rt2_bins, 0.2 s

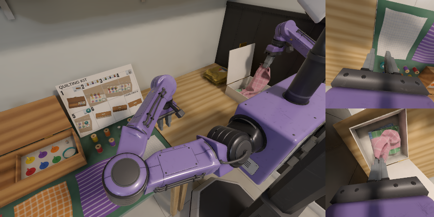R 382 -491 230, 2 12 -99, 15 98 12, 2. L 347 287 180, 0 0 -100, -1 100 0, 29. Base. Camera -65 541 717, 64 -38 -67, -53 -85 -2

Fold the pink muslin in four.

0 129 136 137 127 129 125 247 128 128 128 128 128 128 178 128 128 128
